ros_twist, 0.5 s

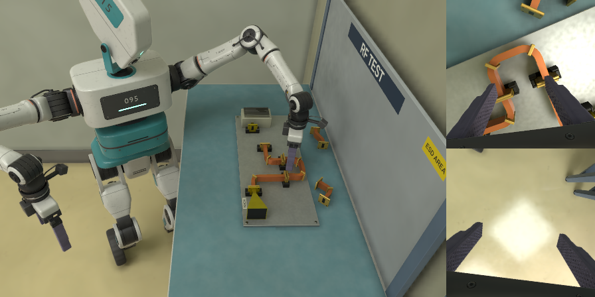R 457 -348 116, 2 -2 -100, 95 33 1, 124. L 479 480 85, 0 0 -100, 77 -64 0, 79. Base. Camera 1235 -201 1019, -66 34 -67, 45 89 1

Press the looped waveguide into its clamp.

right_twist: {linear: {x: 0.000, y: 0.000, z: 0.000}, angular: {x: 0.00, y: 0.00, z: 0.00}}
right_gripper: {position: 0.124}
left_twist: {linear: {x: -0.010, y: -0.018, z: -0.023}, angular: {x: 0.00, y: 0.00, z: 0.43}}
left_gripper: {position: 0.079}
cmd_vel: {linear: {x: 0.000, y: 0.000}, angular: {z: 0.000}}
